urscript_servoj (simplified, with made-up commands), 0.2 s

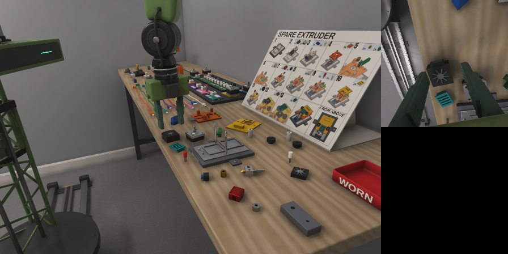R joints -2 56 133 1 -9 53, 636 23 38, 0 0 -100, 78 63 0, 52. Torso joints 816. Base. Camera 846 -644 317, -21 90 -38, 98 20 -7
servoj([-0.0416, 0.9793, 2.3133, 0.0127, -0.1538, 0.9245])
rq_move(128)
set_torso([0.816])
set_base([0.000, 0.000, 0.0000])

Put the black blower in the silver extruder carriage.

servoj([-0.0145, 0.9917, 2.3105, 0.0113, -0.1632, 0.9075])
set_base([0.000, 0.000, 0.0001])
